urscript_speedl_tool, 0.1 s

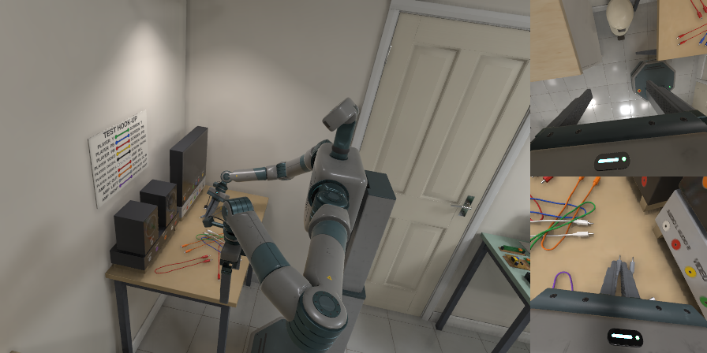R -191 1101 1536, -33 84 -43, -79 0 61, 11. L -9 743 717, 0 100 0, 16 0 99, 128. Base. Camera 1918, 6 46 89, 99 -13 0

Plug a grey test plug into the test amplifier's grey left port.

speedl(in_tool([0.058, -0.001, -0.086, 0.00, 0.00, 0.00]), a=5) # right
rq_move(255) # right
speedl(in_tool([0.000, 0.000, 0.000, 0.00, 0.00, 0.00]), a=5) # left
rq_move(0) # left
set_base([0.000, 0.000, 0.00])
